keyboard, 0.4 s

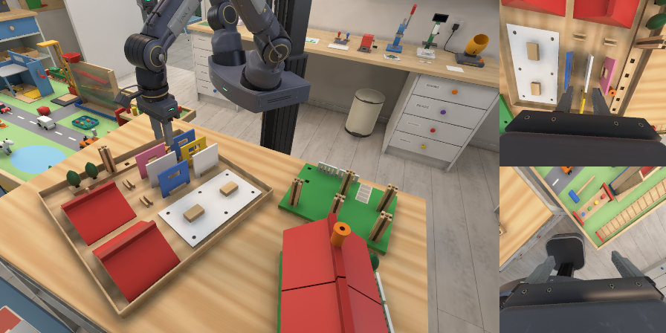R -399 295 1214, 0 100 0, -49 0 87, 110. L -215 421 606, 1 100 0, -78 1 63, 35. Base. Camera 1345, 3 65 76, 100 -4 0

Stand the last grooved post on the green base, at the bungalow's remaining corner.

L> a98 w10 e2
